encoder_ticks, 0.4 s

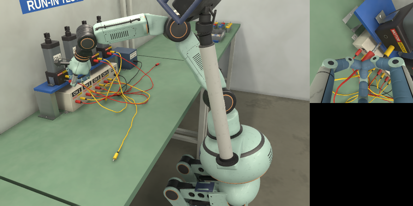R joints -35 14 73 -32 64 114, 575 242 158, 47 -11 -88, 25 -94 25, 0, tips 0 -6 133, 9 3 127, -4 8 134. Torso joints 30. Base. Camera -189 1077 631, 36 -80 -48, -92 -40 -3
1649,2203,2879,1687,2772,3349,0,0,-6,133,9,3,127,-4,8,134,30,0,0,2048

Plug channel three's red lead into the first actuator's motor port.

1657,2214,2853,1702,2783,3325,0,0,5,125,3,1,124,9,-5,121,30,0,0,2048
